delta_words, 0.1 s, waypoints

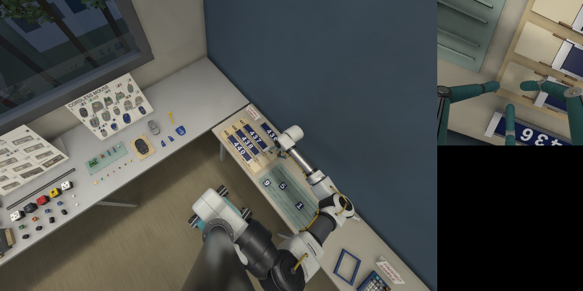R 375 1100 373, 0 100 0, -49 0 87, 37, tips 0 -25 200, 21 13 200, -22 13 199. Base. Camera 1144, 0 93 36, 100 0 0

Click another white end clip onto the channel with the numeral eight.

R right 83 up 7 near 70 cw 15 open 1t500500500i500500500m499500500 B500500500
